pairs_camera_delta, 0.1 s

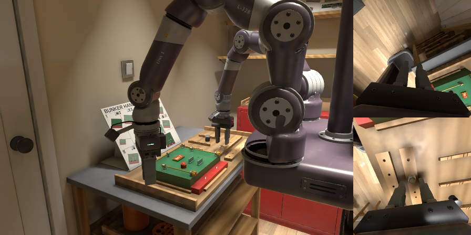R 222 114 1249, 3 97 24, -84 -11 53, 36. L -72 157 676, 3 97 24, -29 -22 93, 22. Base. Camera 494, -3 -97 -24

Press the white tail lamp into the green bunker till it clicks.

R: position x=+0 y=+2 z=+1 rotation rx=+0.1 ry=+0.0 rz=+0.0 | L: position x=+0 y=+0 z=+0 | base forward=+0 left=+0 turn_left=+0.0
